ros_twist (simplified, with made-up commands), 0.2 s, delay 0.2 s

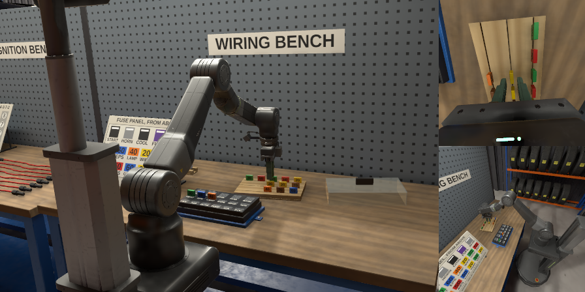R 726 -49 67, 0 0 -100, 98 19 0, 23. Base. Camera -799 -688 659, 84 47 -27, 47 -88 -6

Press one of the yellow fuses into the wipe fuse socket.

twist: {linear: {x: 0.001, y: 0.005, z: -0.058}, angular: {x: 0.00, y: 0.00, z: -0.02}}
gripper: {position: 0.023}
cmd_vel: {linear: {x: 0.000, y: 0.000}, angular: {z: 0.00}}
